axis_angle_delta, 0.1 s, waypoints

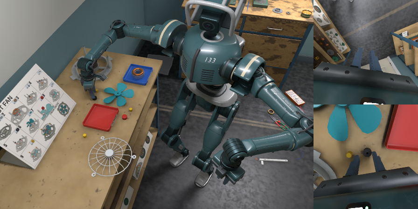R 423 -468 42, 1 0 -100, 71 71 1, 36. L 429 366 149, 0 0 -100, 20 98 0, 20. Base. Camera 903 475 1065, -48 -45 -75, -67 74 -2

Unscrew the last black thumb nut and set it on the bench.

right position: -2.6 -3.3 3.0; rotation: 0.01 0.01 -1.00 14.0
left position: 0.0 0.0 0.0
base: 0.0 0.0 0.0
